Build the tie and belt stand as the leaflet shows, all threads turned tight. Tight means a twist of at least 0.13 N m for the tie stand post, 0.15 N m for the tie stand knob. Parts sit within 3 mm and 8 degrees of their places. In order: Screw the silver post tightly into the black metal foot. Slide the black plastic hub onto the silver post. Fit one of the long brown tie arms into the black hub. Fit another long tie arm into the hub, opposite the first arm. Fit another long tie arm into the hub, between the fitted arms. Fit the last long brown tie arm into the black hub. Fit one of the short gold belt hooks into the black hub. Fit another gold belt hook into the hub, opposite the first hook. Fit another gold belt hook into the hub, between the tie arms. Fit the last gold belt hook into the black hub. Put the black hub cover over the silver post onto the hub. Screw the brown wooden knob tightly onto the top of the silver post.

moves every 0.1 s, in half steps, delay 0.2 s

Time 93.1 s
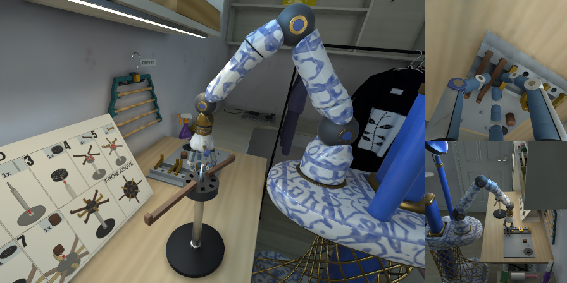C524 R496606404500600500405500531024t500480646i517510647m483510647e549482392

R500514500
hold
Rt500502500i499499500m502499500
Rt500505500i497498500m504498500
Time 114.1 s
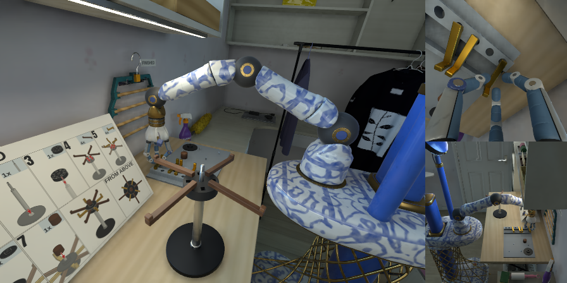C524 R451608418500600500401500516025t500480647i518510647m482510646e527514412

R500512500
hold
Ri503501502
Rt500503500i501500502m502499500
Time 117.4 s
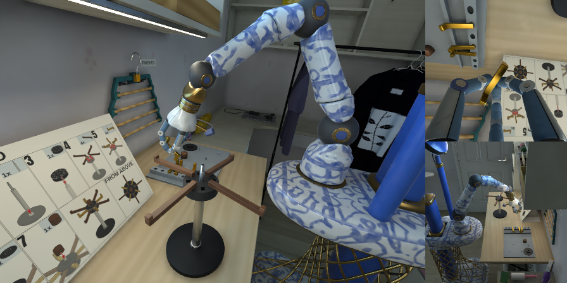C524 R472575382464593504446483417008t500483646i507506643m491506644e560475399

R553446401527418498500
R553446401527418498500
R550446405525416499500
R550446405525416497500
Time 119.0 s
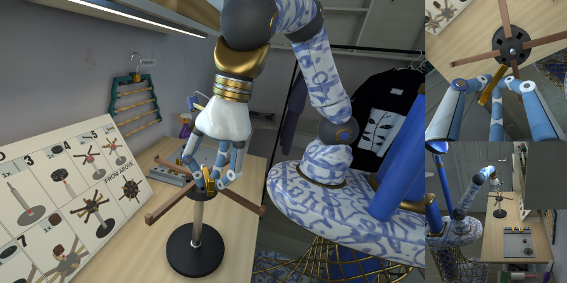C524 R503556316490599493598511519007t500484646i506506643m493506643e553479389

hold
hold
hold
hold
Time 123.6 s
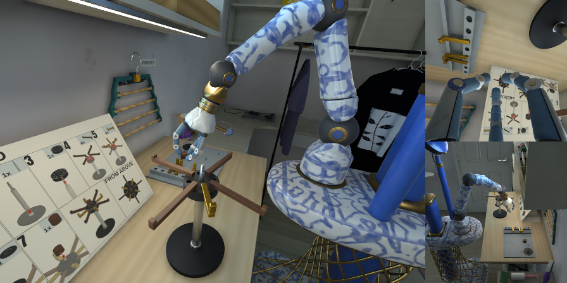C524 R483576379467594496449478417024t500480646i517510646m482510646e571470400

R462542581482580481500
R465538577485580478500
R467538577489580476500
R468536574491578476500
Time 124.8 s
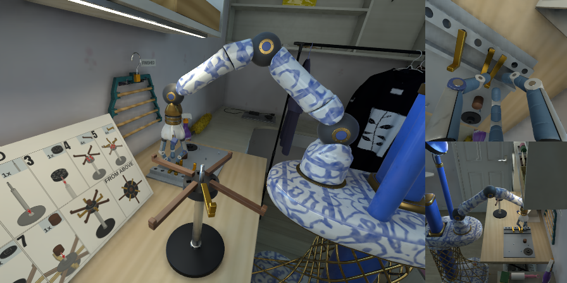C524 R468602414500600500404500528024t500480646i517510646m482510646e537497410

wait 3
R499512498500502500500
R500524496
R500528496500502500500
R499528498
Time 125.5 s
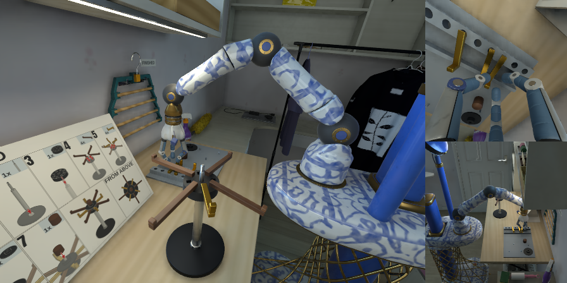C524 R468603414500600500404500529024t500480646i517510646m482510646e537497410

R500528500
R500526500
R500522500t500501502i496498500m504498500
Rt500504501
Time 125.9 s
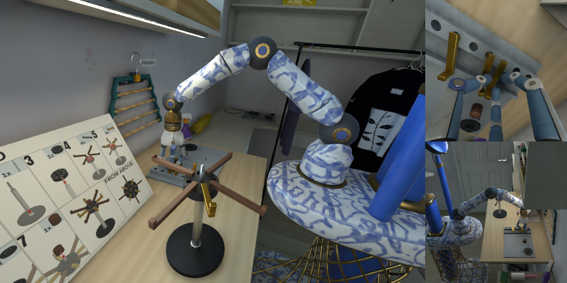C524 R467608413500600500405500530022t500483645i517510646m482510646e535500410

Rt500505500i498498501m503498501
Rt500502499i501499500m499500500
Rt500506497i495496497m505496497
Rt500510495i489493493m511493493
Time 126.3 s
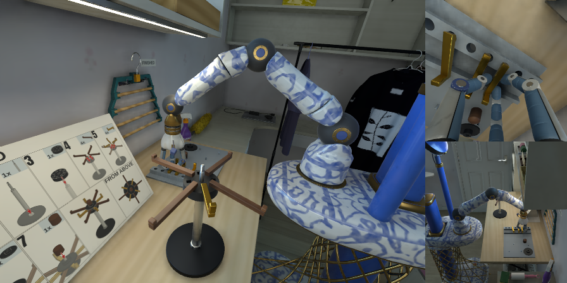C524 R467611413500600500405500530017t500483647i513509646m487509646e534501410

Rt500513493i486491491m514491491
Ri490492493m510492493
R500492500t500513494i492492495m508492495
R500480500
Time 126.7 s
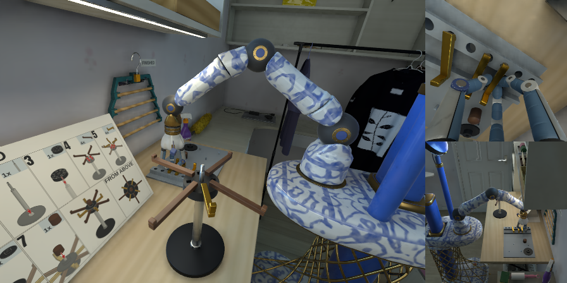C524 R467611413500600500405500530008t500484646i507507643m493507643e534501410

R503468501
R503460501
R500460500
R500464500
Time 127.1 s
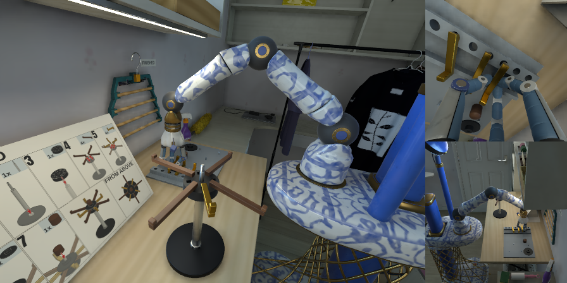C524 R468607413500600500405500530007t500484646i506507643m494507643e536499410

R500474500
R500488500
hold
hold
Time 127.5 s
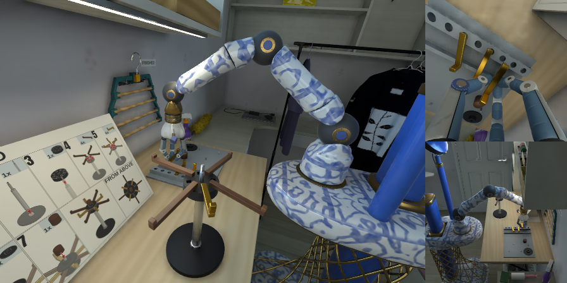C524 R468600413500600500405500530007t500484646i506507643m494507643e538496409

hold
R504484492500498504500
R508466482500496511500
R519456461501492521500
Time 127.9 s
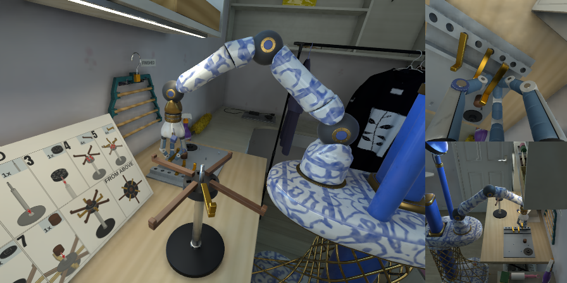C524 R468599413500600500405500530007t500484646i506507643m494507643e538495409

R526452439503488531500
R534448421503484537500
R540442408501480538500
R541438404502478529500
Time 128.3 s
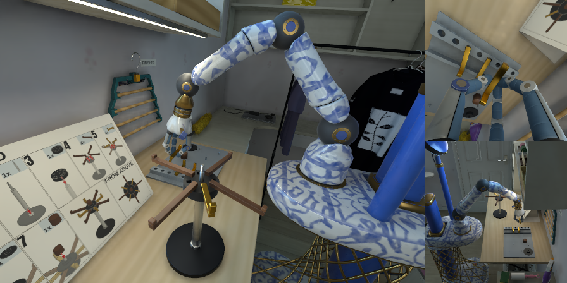C524 R471589403481598501405481523007t500484646i506507643m494507643e549484405

R540440406502478516500
R537440405501476504500
R538436407502476493500
R535432406504478482500
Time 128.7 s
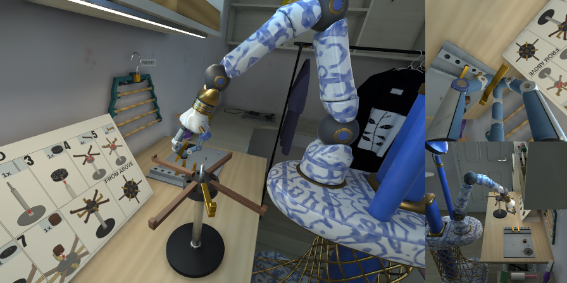C524 R480575382462593498408462506007t500484646i506507643m494507643e568471395

R531432407508482469500
R528432408512484457500
R525436414515486449500
R523454425515488449500
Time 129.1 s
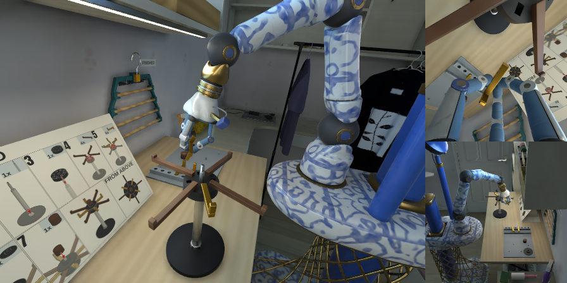C524 R489561361478598498403478490007t500484646i506507643m494507643e574468390

R519482442512490457500
R510510469505494474500
R503530490e472518500
R502522499
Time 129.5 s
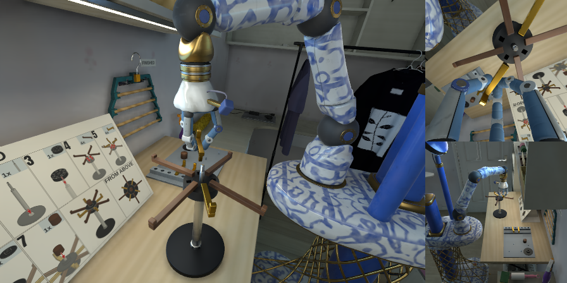C524 R494553346510599507403511480007t500484646i506507643m494507643e559476384

R501508502
hold
hold
hold
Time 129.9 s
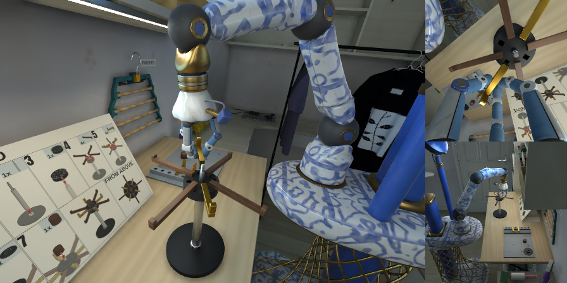C524 R495557346512599507403513480007t500484646i506507643m494507643e555478384

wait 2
R494500496504494500500
R491502493507488502500
R493508494
R499512498
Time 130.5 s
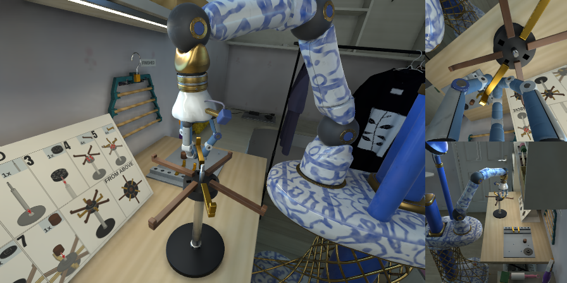C524 R494557345511599508403513478007t500484646i506507643m494507643e555478383

R501516502
R500518500
R500520500
R501518502
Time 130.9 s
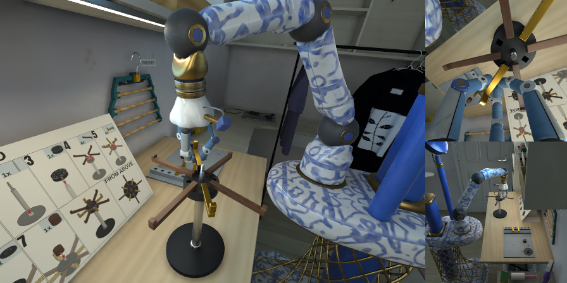C524 R493560345511599510404513475007t500484646i506507643m494507643e553479382

hold
R500502500
hold
hold
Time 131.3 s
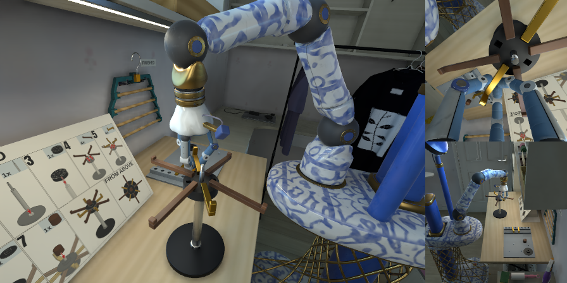C524 R493563345511599510404513476007t500484646i506507643m494507643e553480382

hold
Rt500512494i493493495m507493495
Rt500507496i499496498m501496498
Rt500499499i508501502m493501502
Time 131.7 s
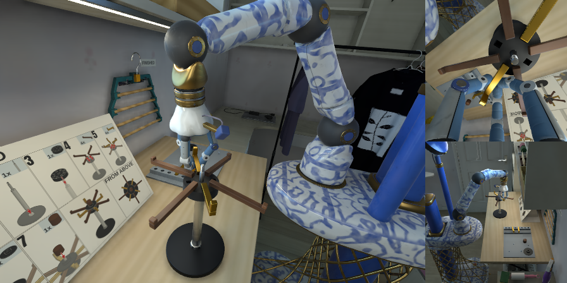C524 R493563345511599510404513476007t500484646i506507643m494507643e553480382

Rt500495500i512503503m489503503
Ri513504504m488504504
Rt500496501i512503504
Rt500499500i511503503m497501501
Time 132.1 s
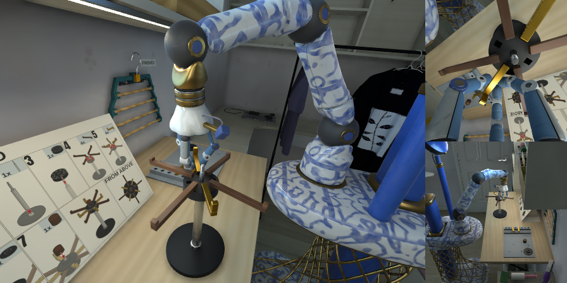C524 R493563345511599510404513476014t500481646i510508644m489508645e553480382

Ri511502503
hold
R501498497i509501502
R501490497
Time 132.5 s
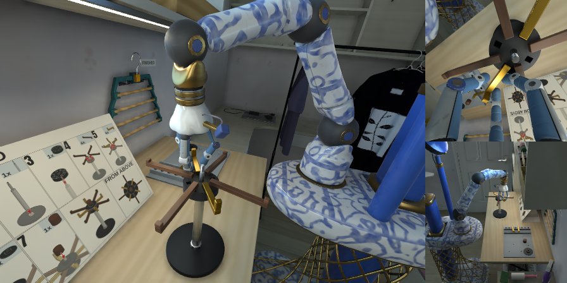C524 R493563345510599510404513476026t500479646i517511646m481511647e553480382

R501474497
R495460504500500504500
R482454515495504515500i497500499
R467460532488508530500m501500499
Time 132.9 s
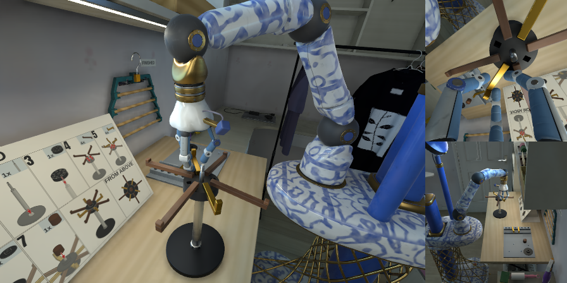C524 R493560345510599510404513475030t500479646i524511648m481511647e553479382

R449480553481512546500t500503499i491497497m506497498
R441504571480516550500t500501500i497500499m501500500
R454534588485516540500t500502500i497499499m502499500
R471558594489516528500t500499501i499500501m498501501
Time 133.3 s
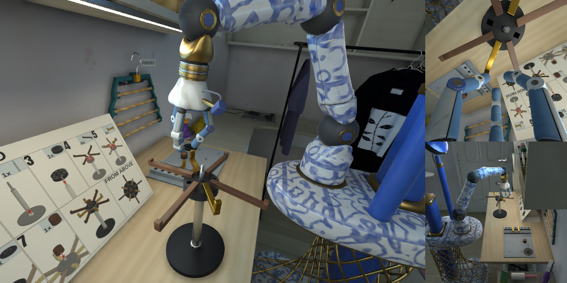C524 R485553351489599501402489481026t500479646i520511647m483510646e563473387

R486572593496514517500
R496578591500512506500
R498578591502512499500
R498578591502514493500
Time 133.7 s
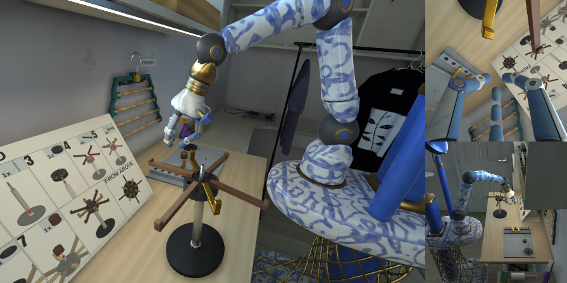C524 R477564371467594496406467495024t500480647i518510647m483510646e569470393

R494574592500514487500
R491570595500512478500
R486562595499512468500
R482556584497512465500
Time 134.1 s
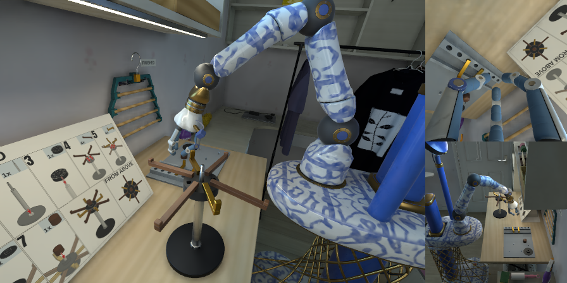C524 R476581391472596499404472504024t500480647i517510647m483510647e561475399

R483552564500510470500
R491548544500506478500
R496542518
R500534504
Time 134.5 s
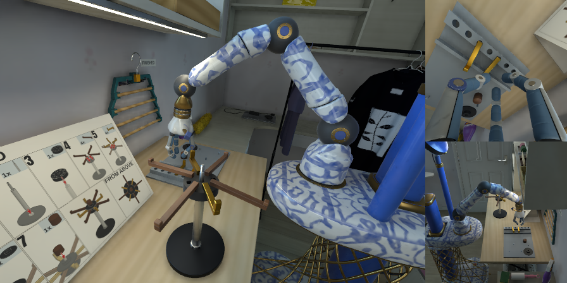C524 R473595410496600499401496513024t500480647i517510647m483510647e545488409

hold
R500504500
hold
hold
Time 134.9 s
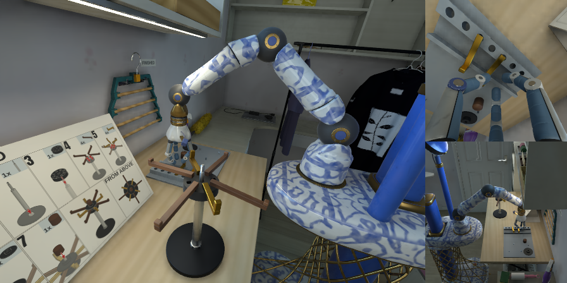C524 R473602412500600500401500513024t500480647i517510647m483510647e541493410

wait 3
R507502497500516500500e503496501
R513506495500528500500
R512514498500522500500
R507522497500512500500
